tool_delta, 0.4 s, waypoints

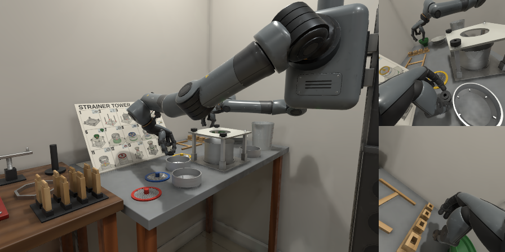R 114 206 1359, -16 97 18, -69 -24 68, 38, tips 16 20 123, 26 74 125, 6 74 125, -13 40 66. L -88 254 934, 30 93 -20, -48 -4 -88, 14, tips 17 -25 123, 25 -67 125, 6 -44 67, -13 -41 59. Base. Camera 312, 0 15 99, 100 0 0

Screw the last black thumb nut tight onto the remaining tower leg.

R500500500500500500499t500500500i500500500m500500500r500500500 L530507490501485507486t501494499i500504499m500500500r500499500 B500500500
